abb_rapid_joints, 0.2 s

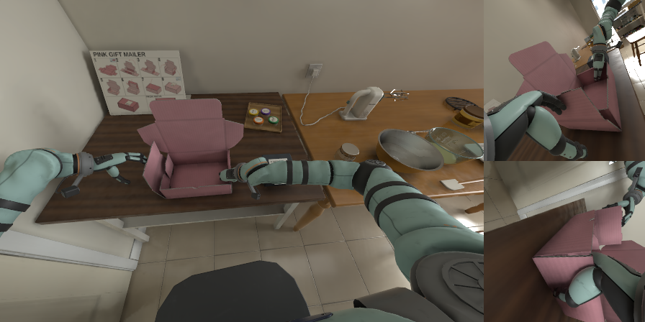R joints 58 44 -71 105 42 -49 13, 501 -45 21, 49 -11 -86, 20 98 -1, 4, tips 11 29 103, 16 45 104, 4 46 105. L joints 29 60 -17 99 118 -67 -16, 503 256 126, 2 -31 -95, -59 76 -26, 66, tips 13 0 104, 18 -78 105, 3 -79 105. Torso joints 215. Base. Head -11 43. Camera 154 -14 580, 59 -14 -79, -19 -98 3
T_ROB_R: MoveAbsJ [57.7,43.7,-71.3,105.4,41.9,-49.4,12.5], vmax, fine, tool0;
T_ROB_R: g_MoveTo 3.9;
T_ROB_R: Set_thumb [10.9,28.9,103.5];
T_ROB_R: Set_index [16.2,44.6,104.2];
T_ROB_R: Set_middle [4.5,46.2,104.9];
T_ROB_L: MoveAbsJ [29.1,60.5,-16.8,98.5,117.6,-66.9,-15.8], vmax, fine, tool0;
T_ROB_L: g_MoveTo 65.6;
T_ROB_L: Set_thumb [12.8,-0.2,104.3];
T_ROB_L: Set_index [17.5,-78.1,105.0];
T_ROB_L: Set_middle [3.4,-78.6,105.1];
Set_torso [214.9];
Set_base [0.0,0.0,0.0];
Set_head [-10.9,43.4];

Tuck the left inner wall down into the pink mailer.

T_ROB_R: MoveAbsJ [57.0,43.4,-71.2,105.0,40.2,-49.1,12.5], vmax, fine, tool0;
T_ROB_R: g_MoveTo 0.0;
T_ROB_R: Set_thumb [16.8,52.9,92.5];
T_ROB_R: Set_index [16.5,32.5,98.4];
T_ROB_R: Set_middle [4.3,37.8,100.8];
T_ROB_L: MoveAbsJ [29.0,56.0,-17.2,100.7,114.7,-64.5,-20.0], vmax, fine, tool0;
T_ROB_L: g_MoveTo 66.5;
T_ROB_L: Set_thumb [13.0,0.2,104.2];
T_ROB_L: Set_index [17.7,-78.2,104.8];
T_ROB_L: Set_middle [3.5,-78.4,105.1];
Set_head [-10.8,43.4];
